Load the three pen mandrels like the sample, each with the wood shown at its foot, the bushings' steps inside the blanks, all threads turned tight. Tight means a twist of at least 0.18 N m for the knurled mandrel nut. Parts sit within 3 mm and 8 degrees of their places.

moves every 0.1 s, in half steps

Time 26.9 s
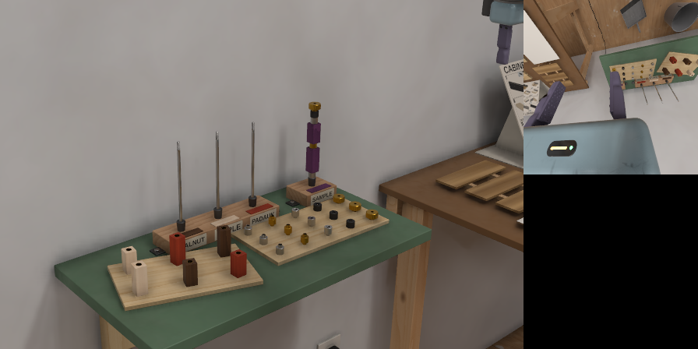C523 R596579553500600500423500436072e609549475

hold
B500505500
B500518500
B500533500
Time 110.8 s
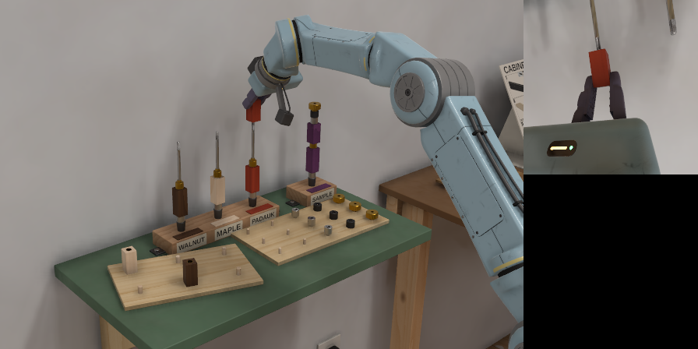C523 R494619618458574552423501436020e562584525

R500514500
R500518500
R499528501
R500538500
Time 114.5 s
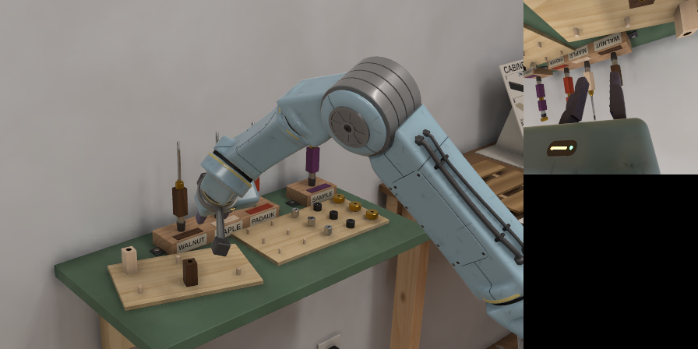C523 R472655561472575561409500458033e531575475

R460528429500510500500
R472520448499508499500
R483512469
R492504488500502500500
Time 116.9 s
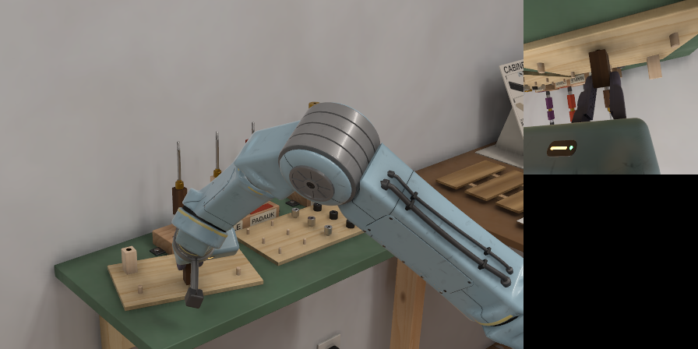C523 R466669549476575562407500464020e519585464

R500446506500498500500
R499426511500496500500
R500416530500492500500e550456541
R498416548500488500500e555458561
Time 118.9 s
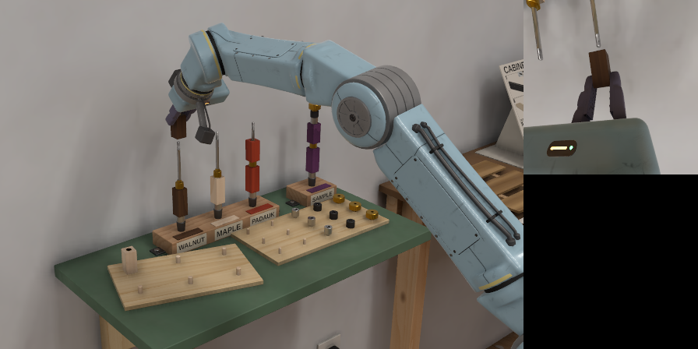C523 R459617589458575551423501436020e538584506

R497510500501500501500
R497514500
R500512500
R500512500
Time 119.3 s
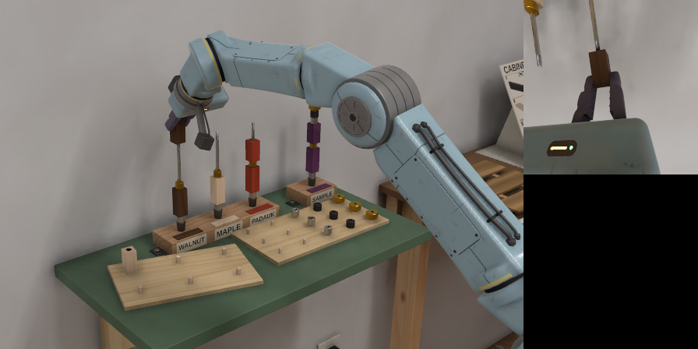C523 R459620589457574552423500436020e538583506

R500516500
R500526500
R500538500
R500552500
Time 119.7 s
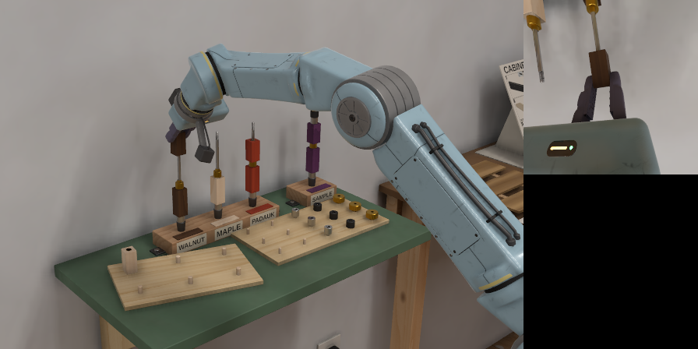C523 R459627589457574552423500436020e538584506

R500562500
R500558500
R500546500
R501532499
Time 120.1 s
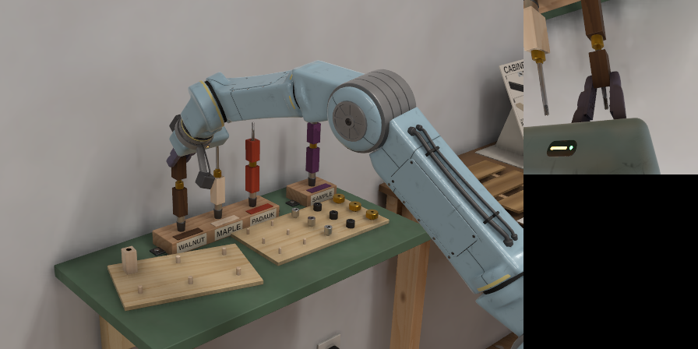C523 R459639589457574551423500436020e537585506

R500522500
R500520500
R500524500
R500526500
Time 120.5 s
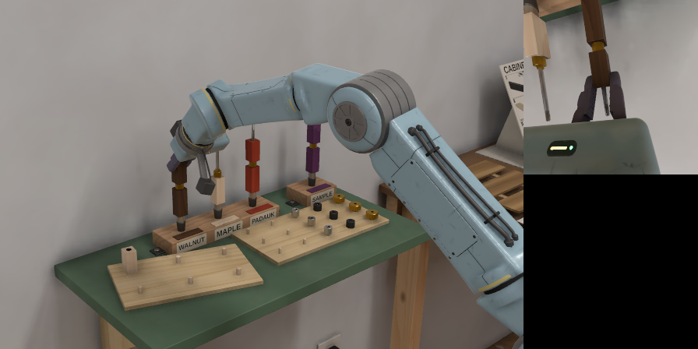C523 R459640589457573553423501436020e537585506

hold
hold
R500514500497500500500
R500504500500500500510
R500502500
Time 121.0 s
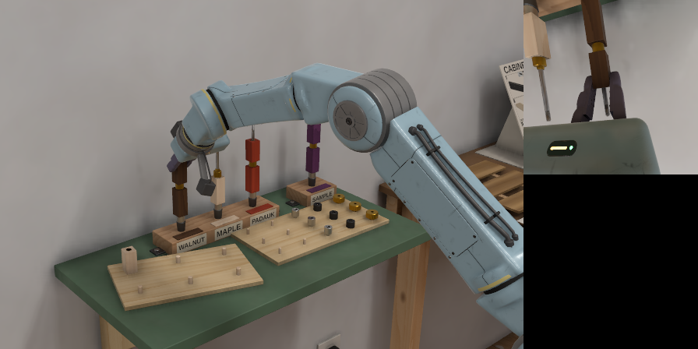C523 R459640589457573553423501436024e537585506

hold
hold
R500498500
R499496496
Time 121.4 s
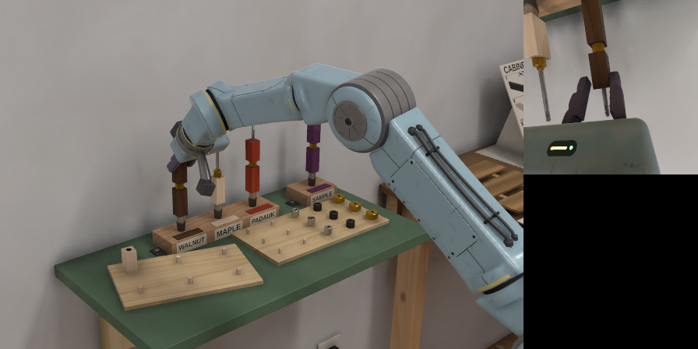C523 R459640589457573553423501436030e537585506

R503492489
R514492477
R523494466500500500503
R508506449500502500500
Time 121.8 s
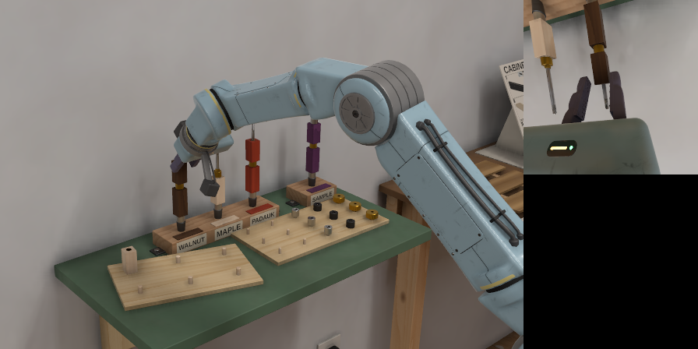C523 R461639584456573553423501436030e539580502

R488522438499506499500
R463540439499508499500
R447546448499510499500
R440550454499510499500
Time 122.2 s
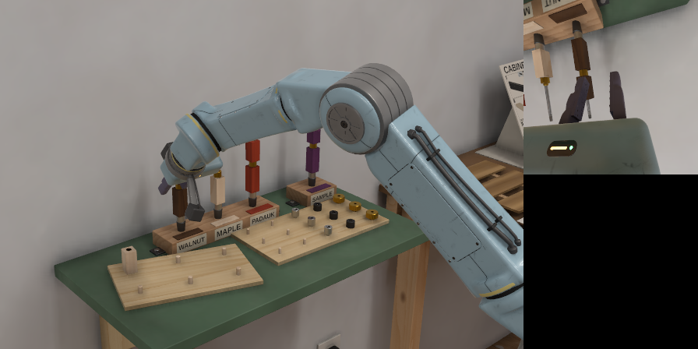C523 R455646572460574555420501440033e531581492

R440550452499508499500
R442548453499508499500
R444546456499508499500
R455536465499506501500
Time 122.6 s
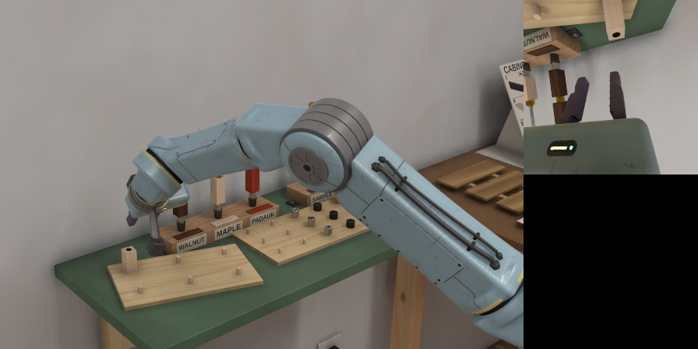C523 R441657562464575556416501445033e519591484

R470526476499504501500
R485512486
hold
hold
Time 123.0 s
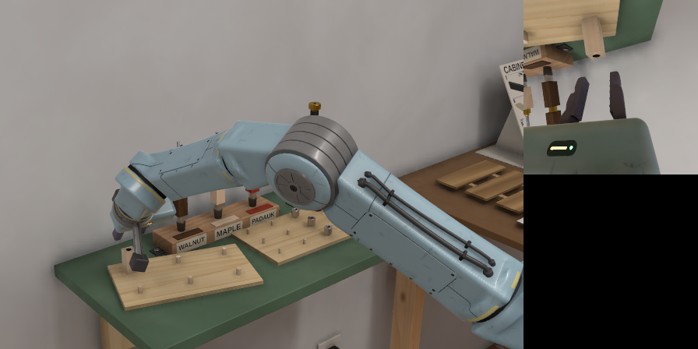C523 R437660558465575556415500447033e515595481

R501500501
hold
hold
R500522500500502500500
R500544500500504500500
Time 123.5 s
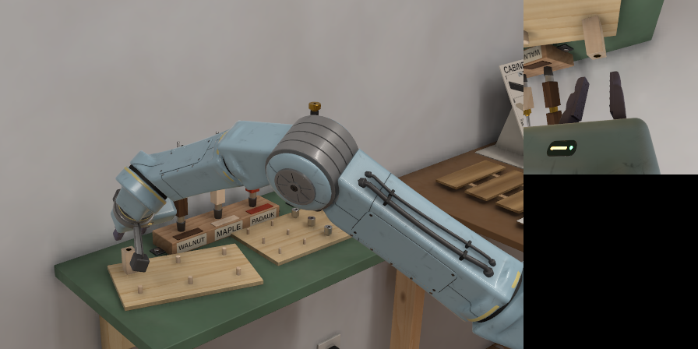C523 R438661558465575556415500447033e515595481

R500550500
R501540501
R501524501
R504514502
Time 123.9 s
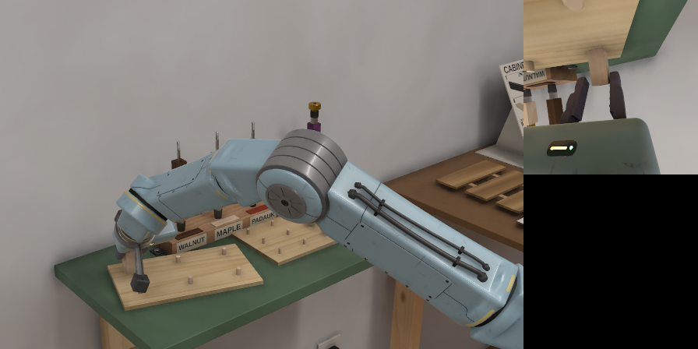C523 R438670559466575557414500448033e512600481

hold
R501500501
hold
R500500500500500500478
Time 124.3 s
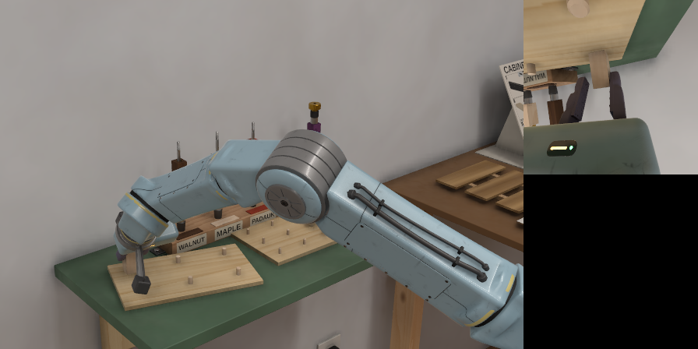C523 R438671559466575557414500448033e512600482

hold
hold
hold
hold
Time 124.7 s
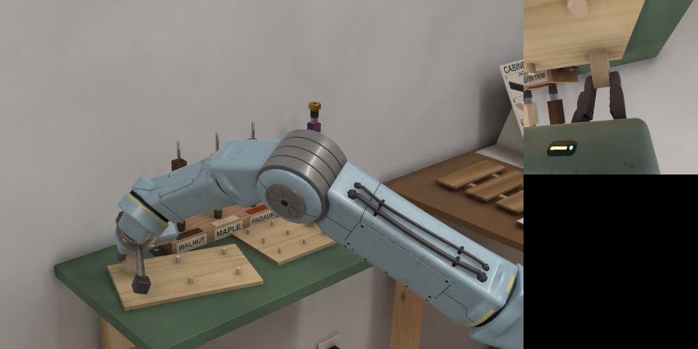C523 R438671559466575557414500448020e512600481

hold
R500494500
R500480500
R501460501
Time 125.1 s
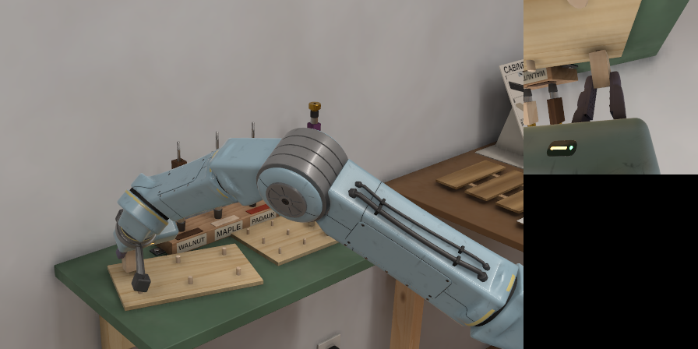C523 R438669559466575557414500448020e513599481

R507440505
R519428515499498499500
R537428532499496499500
R552434545500496500500
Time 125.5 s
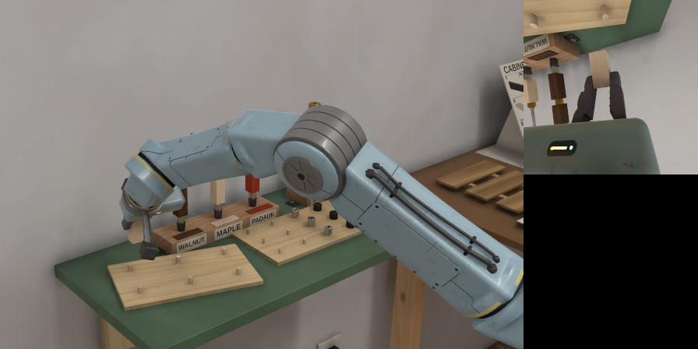C523 R442655563465575556415500447020e519590484

R556442547500494500500
R557444548500494500500
R560444551500494500500
R558442550500494500500
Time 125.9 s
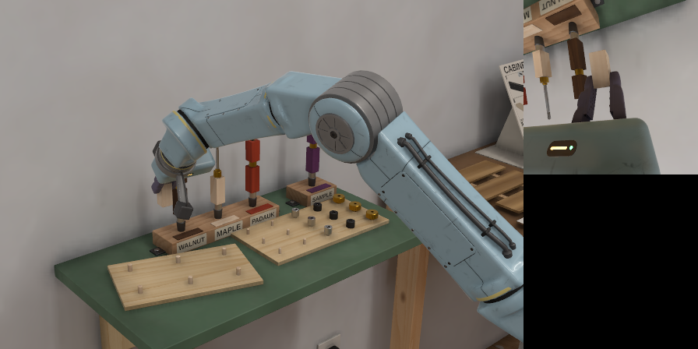C523 R455642573463575555417500444020e531581491

R557444548500494500500
R558444550500494500500
R560442551500494500500
R558444550500494500500
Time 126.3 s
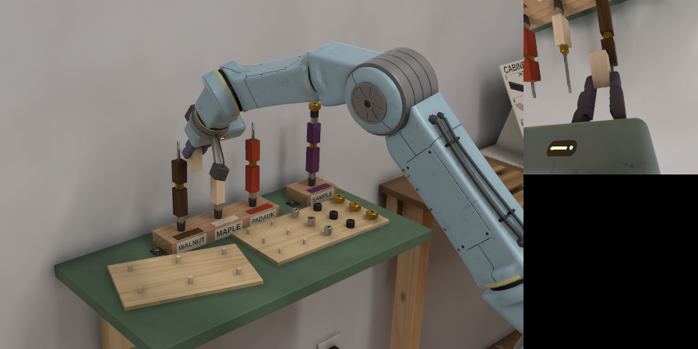C523 R468629584461575553420501440020e543575499

R557446548500494500500
R548450553500496500500
R532456565500496500500
R507474564500496500500
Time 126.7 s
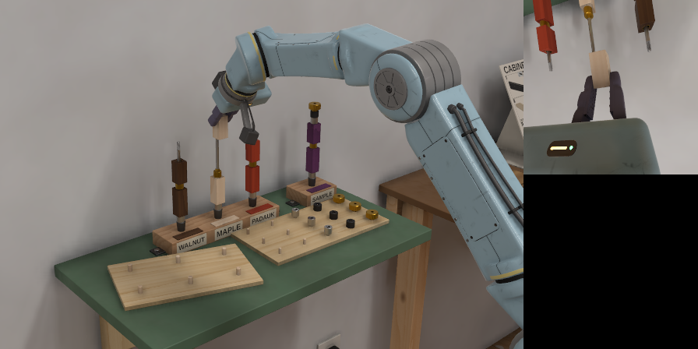C523 R479618596459575551422501437020e551575507

R487492552
R483502532
hold
hold
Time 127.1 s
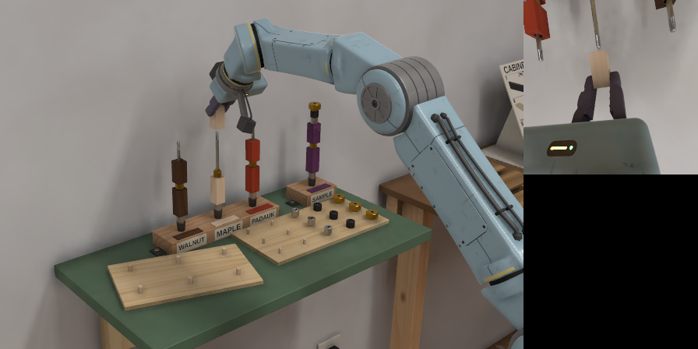C523 R477617604458575551423501436020e548582513

hold
R497502500
R497504500
R497508500
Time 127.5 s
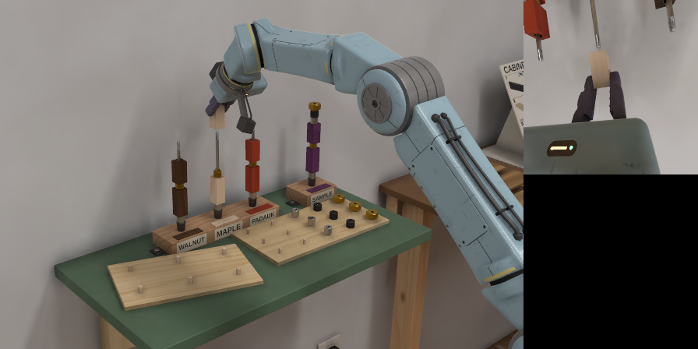C523 R476617603458575551423501436020e548582513

R500512500
R500512500
R500512500
R500514500
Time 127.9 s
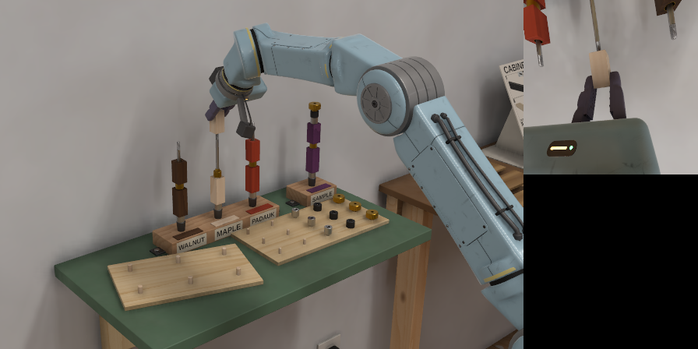C523 R476620604458575551423501436020e548582513

R500522500
R500530500
R500546500
R500558500
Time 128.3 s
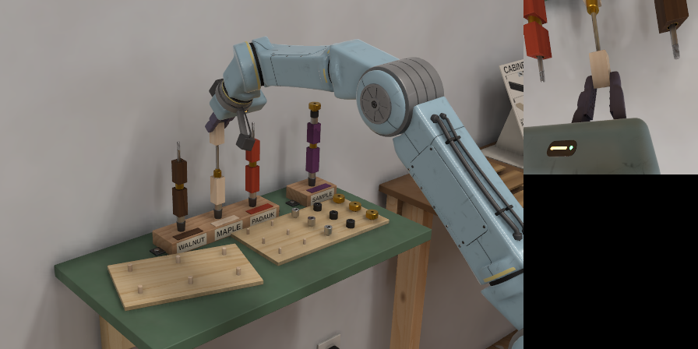C523 R476627604458575551423501436020e548582514

R500562500
R500554500
R500538500
R500526500
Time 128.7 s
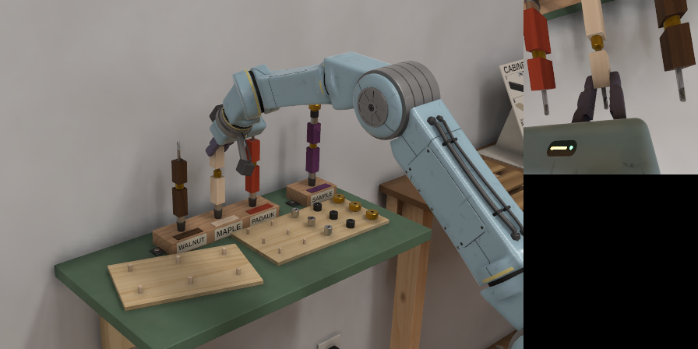C523 R476638604458575551423501436020e547584515

R500522500
R500524500
R501526499
hold
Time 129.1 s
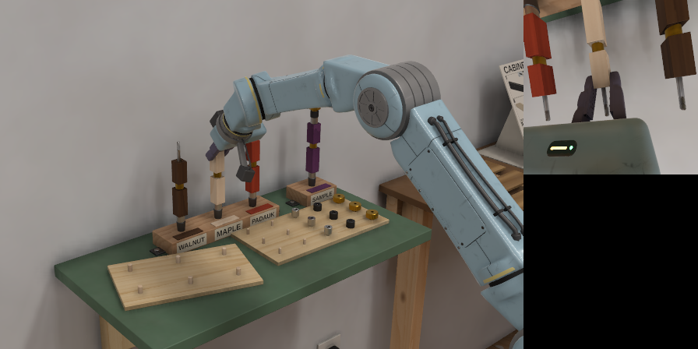C523 R476640603457574553423501436020e547584515

hold
R500514500497500500500
R500504500499500501510
R500502500
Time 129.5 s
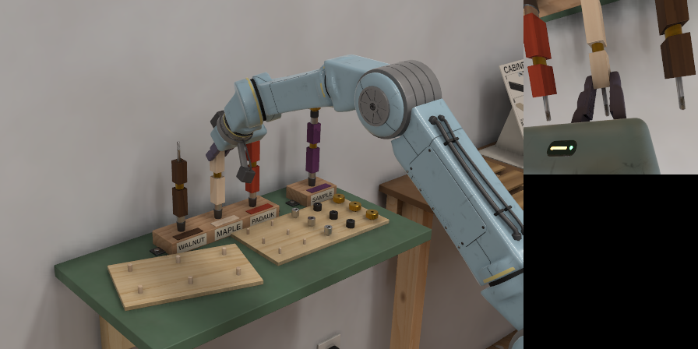C523 R476640603457573553423501436024e547583514

hold
hold
hold
R500496494
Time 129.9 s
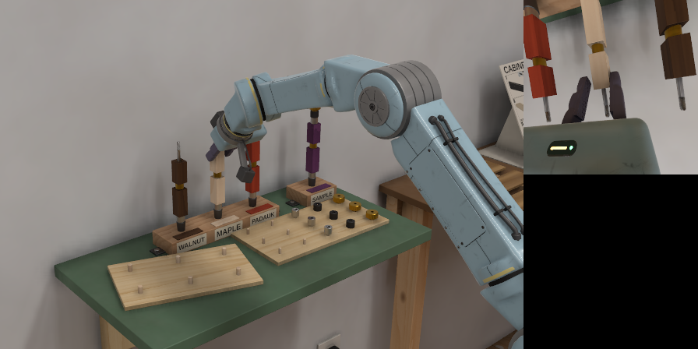C523 R476640603457573552423501436030e547584515

R502492487
R515490475
R533492468500500500497
R556502466500496500500
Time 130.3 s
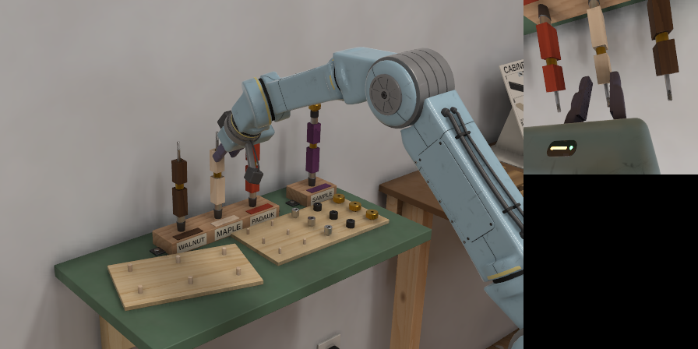C523 R481639598456573552424501436027e550578511

R574516471499490499500
R584530483499486499500
R584538494500484500500
R585544502499482499500
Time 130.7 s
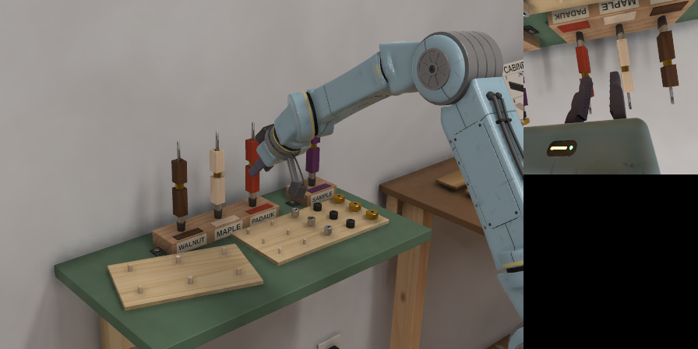C523 R499646594452574547431501428027e567571513

R588542502499482499500
R586542500499482499500
R584540500499484499500
R588544502497484500500
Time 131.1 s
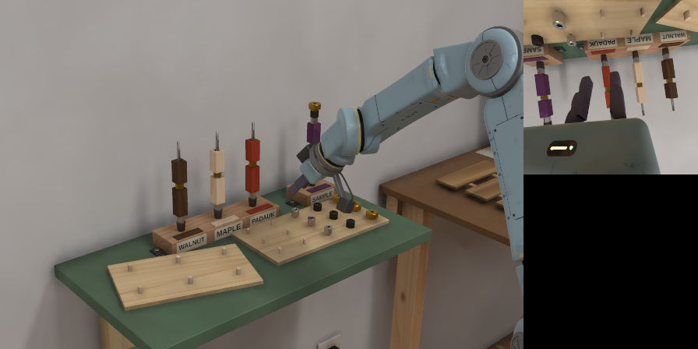C523 R518655594447575540441501420027e587573521

R582540501499484501500
R564532502500486500500
R540520499500490500500
R521512500
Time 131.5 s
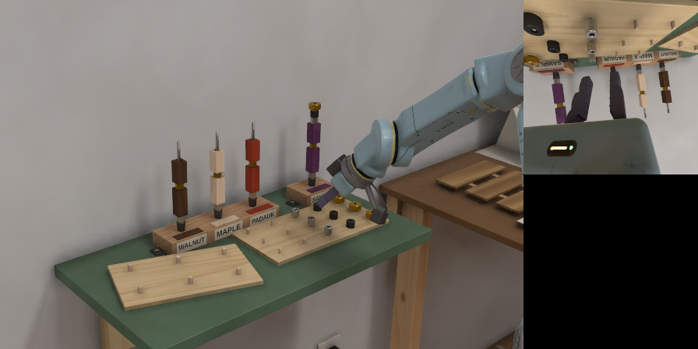C523 R530661594444575535448501414027e604577527

R513506502
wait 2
R500500500
hold
R500502500
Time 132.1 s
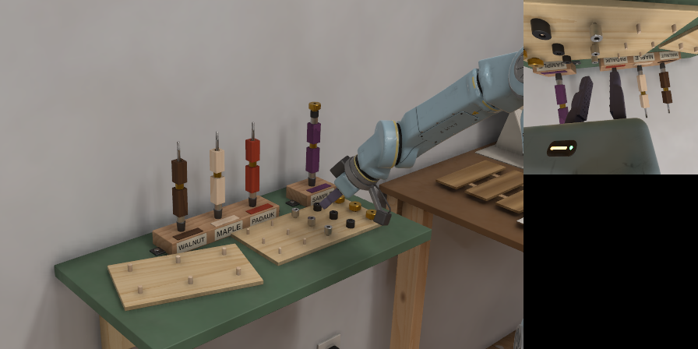C523 R531661595444575535448501414027e606578527

R500514500
R500530500
R500546500
R500552500
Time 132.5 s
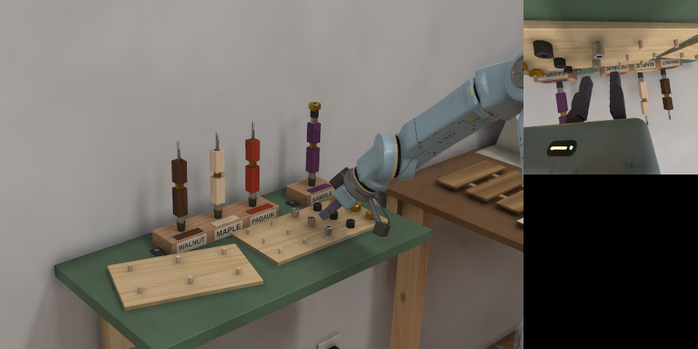C523 R531669595444575535448501414027e606581530

R501544501
R501532501
R501518501
R501510501
